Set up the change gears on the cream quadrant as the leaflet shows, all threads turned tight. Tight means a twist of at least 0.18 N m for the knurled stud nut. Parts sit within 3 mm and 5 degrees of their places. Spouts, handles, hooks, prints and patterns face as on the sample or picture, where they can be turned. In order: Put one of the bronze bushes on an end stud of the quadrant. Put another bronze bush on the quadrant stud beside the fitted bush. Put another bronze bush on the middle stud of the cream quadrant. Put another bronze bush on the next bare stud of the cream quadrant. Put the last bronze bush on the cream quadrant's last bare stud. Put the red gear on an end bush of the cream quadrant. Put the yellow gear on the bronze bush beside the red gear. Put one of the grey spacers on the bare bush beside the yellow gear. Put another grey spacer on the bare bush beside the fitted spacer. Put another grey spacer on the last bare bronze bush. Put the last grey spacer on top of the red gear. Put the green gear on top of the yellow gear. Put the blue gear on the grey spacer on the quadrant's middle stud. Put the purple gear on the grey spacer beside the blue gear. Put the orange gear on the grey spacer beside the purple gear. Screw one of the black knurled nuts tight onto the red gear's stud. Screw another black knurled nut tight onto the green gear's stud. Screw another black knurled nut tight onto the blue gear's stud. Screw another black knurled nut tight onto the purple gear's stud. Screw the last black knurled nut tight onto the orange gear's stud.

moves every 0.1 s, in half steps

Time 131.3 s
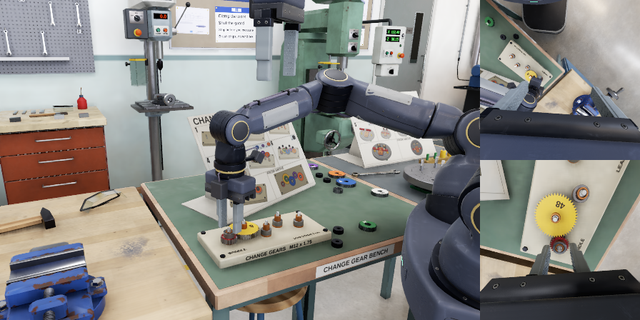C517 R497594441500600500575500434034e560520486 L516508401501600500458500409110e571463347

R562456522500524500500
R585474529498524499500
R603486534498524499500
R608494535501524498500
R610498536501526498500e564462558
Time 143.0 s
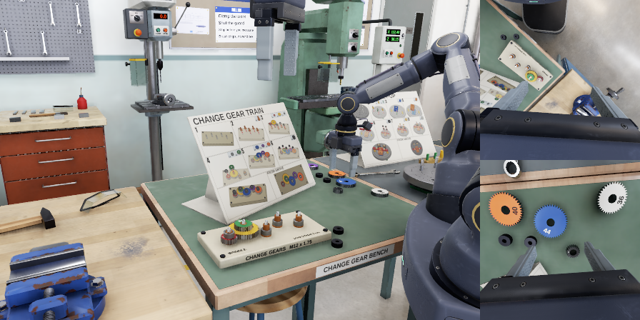C517 R589596547500600500546500411084e653498525 L516508402501600500458500409110e571463348

R538516540500492500500
R522512523500494500500
R510506507
R502500499
hold
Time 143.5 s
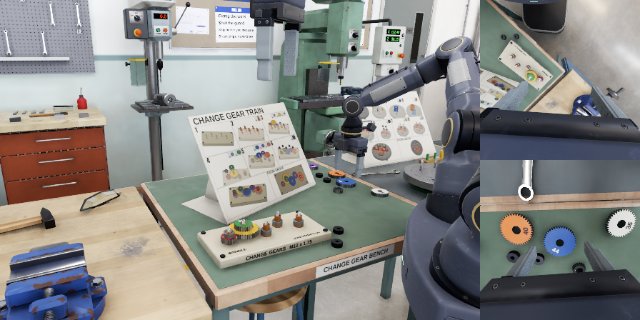C517 R594599553500600500550500413084e657501526 L516508402501600500458500409110e571463348

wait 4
R501498496
hold
hold
hold
R499510498
R499524498
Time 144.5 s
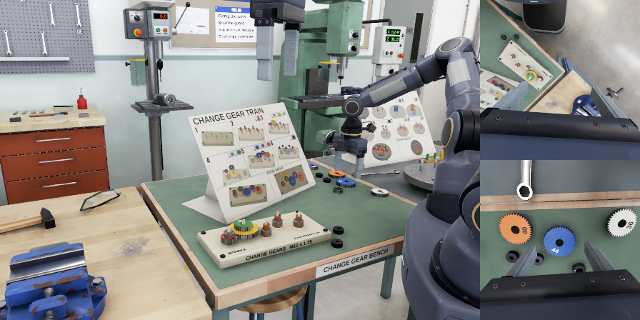C517 R594600553500600500550500413084e656501526 L516508402501600500458500409110e571463348

R501534498
R502536499500500500489
R501530498
R501522498
R501510498
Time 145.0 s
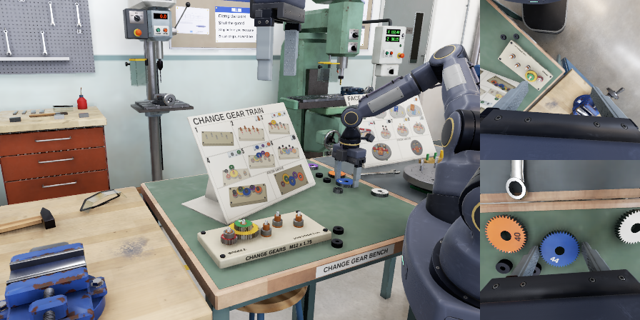C517 R594608553500600499550499413073e655506529 L516508402501600500458500409110e571463348

hold
hold
R501498498502500501460
R501498498502500501460
R501498498500500500490
